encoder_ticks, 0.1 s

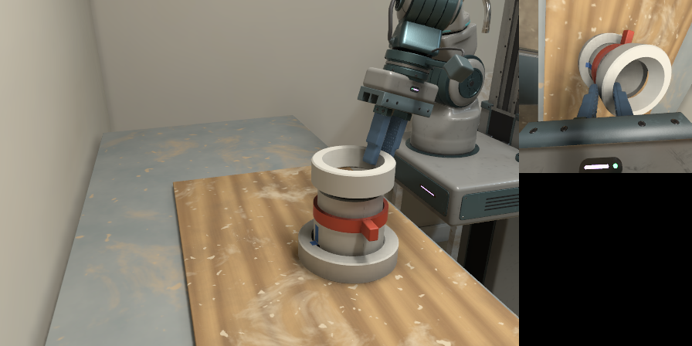R joints -11 15 44 116 -32 42 -35, 396 333 166, 30 9 -95, 89 31 32, 22. Torso joints 504. Base. Camera 703 919 416, -19 -90 -39, -97 22 -3
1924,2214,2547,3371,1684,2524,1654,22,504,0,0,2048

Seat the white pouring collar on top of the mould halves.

1917,2217,2541,3378,1670,2515,1667,0,504,0,0,2048
